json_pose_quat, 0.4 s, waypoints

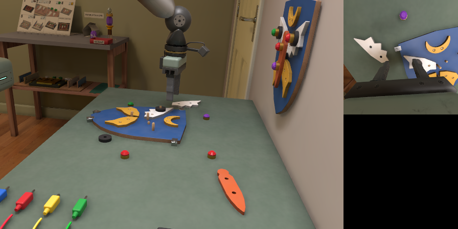R 655 190 61, -1 0 -100, -16 -99 0, 61. Camera 727 -701 332, -7 93 -36, 99 10 6
{"arm": {"position": [0.655, 0.190, 0.061], "rotation": [0.001, -0.997, 0.082, 0.003], "gripper": 0.061}}

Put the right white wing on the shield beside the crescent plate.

{"arm": {"position": [0.700, 0.257, 0.050], "rotation": [0.001, -0.985, -0.172, 0.000], "gripper": 0.066}}
